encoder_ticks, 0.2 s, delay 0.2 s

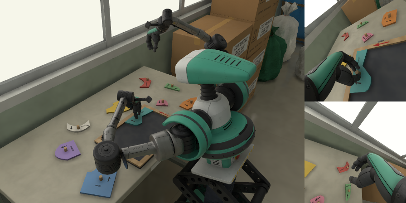R joints 141 45 -83 93 -98 106 -117, 550 -208 292, -1 0 -100, 94 -35 -1, 22, tips 15 28 125, 24 65 125, 6 66 125, -10 40 66, -21 39 60. L joints 98 60 -74 126 91 -58 6, 453 56 41, -1 -10 -99, -47 88 -9, 12, tips 15 -31 124, 24 -58 125, 7 -59 125, -10 -42 57, -22 -41 52. Torso joints 133. Base. Camera -286 948 891, 49 -68 -55, -81 -59 1
3653,2560,1100,3102,934,3251,713,22,15,28,125,24,65,125,6,66,125,-10,40,66,-21,39,60,3164,2726,1205,3484,3088,1393,2112,12,15,-31,124,24,-58,125,7,-59,125,-10,-42,57,-22,-41,52,133,0,0,2048

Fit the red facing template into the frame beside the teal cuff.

3563,2479,991,2959,798,3256,946,22,15,28,125,24,65,125,6,65,126,-10,40,66,-21,39,60,3225,2746,1214,3472,3079,1347,2212,22,15,-28,124,24,-65,125,7,-65,125,-10,-41,64,-21,-39,56,134,0,0,2048
